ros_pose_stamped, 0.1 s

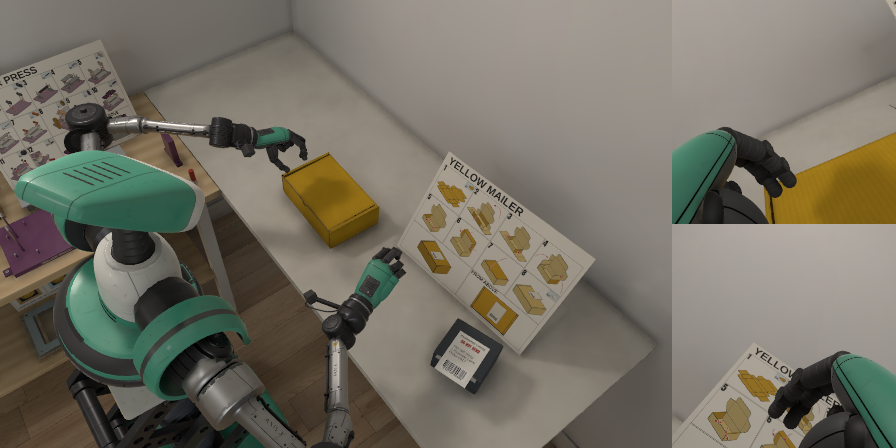R 530 -191 967, 80 25 -54, 52 15 84, 26, tips 15 26 124, 24 67 126, 6 67 125, -10 40 66, -21 39 60. L 535 214 966, 30 -30 -91, -95 -1 -32, 40, tips 15 -20 125, 24 -74 126, 6 -75 126, -10 -40 66, -22 -39 59. Base. Camera -2 -708 2061, 36 49 -79, 80 -60 -1
right_pose: {position: {x: 0.5296, y: -0.1909, z: 0.9673}, orientation: {x: 0.524, y: 0.704, z: 0.385, w: 0.284}}
right_gripper: {position: 0.0261}
right_thumb: {thumb_x: 0.0145, thumb_y: 0.0262, thumb_z: 0.1241}
right_index: {index_x: 0.0241, index_y: 0.0673, index_z: 0.1258}
right_middle: {middle_x: 0.0060, middle_y: 0.0672, middle_z: 0.1254}
right_ring: {ring_x: -0.0097, ring_y: 0.0403, ring_z: 0.0659}
right_little: {little_x: -0.0213, little_y: 0.0394, little_z: 0.0599}
left_pose: {position: {x: 0.5354, y: 0.2136, z: 0.9661}, orientation: {x: -0.675, y: 0.705, z: -0.218, w: 0.006}}
left_gripper: {position: 0.0398}
left_thumb: {thumb_x: 0.0148, thumb_y: -0.0196, thumb_z: 0.1246}
left_index: {index_x: 0.0235, index_y: -0.0744, index_z: 0.1257}
left_middle: {middle_x: 0.0064, middle_y: -0.0746, middle_z: 0.1256}
left_ring: {ring_x: -0.0101, ring_y: -0.0401, ring_z: 0.0660}
left_little: {little_x: -0.0215, little_y: -0.0391, little_z: 0.0591}
base: {forward: 0.0000, left: 0.0000, turn_left: 0.000}

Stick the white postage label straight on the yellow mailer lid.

right_pose: {position: {x: 0.5296, y: -0.1916, z: 0.9671}, orientation: {x: 0.524, y: 0.704, z: 0.386, w: 0.284}}
right_gripper: {position: 0.0262}
right_thumb: {thumb_x: 0.0146, thumb_y: 0.0259, thumb_z: 0.1242}
right_index: {index_x: 0.0242, index_y: 0.0674, index_z: 0.1258}
right_little: {little_x: -0.0211, little_y: 0.0394, little_z: 0.0600}
left_pose: {position: {x: 0.5354, y: 0.2130, z: 0.9662}, orientation: {x: -0.675, y: 0.705, z: -0.217, w: 0.007}}
left_thumb: {thumb_x: 0.0149, thumb_y: -0.0196, thumb_z: 0.1246}
left_ring: {ring_x: -0.0101, ring_y: -0.0401, ring_z: 0.0657}
left_little: {little_x: -0.0209, little_y: -0.0391, little_z: 0.0593}
base: {forward: -0.0172, left: -0.0431, turn_left: -0.003}
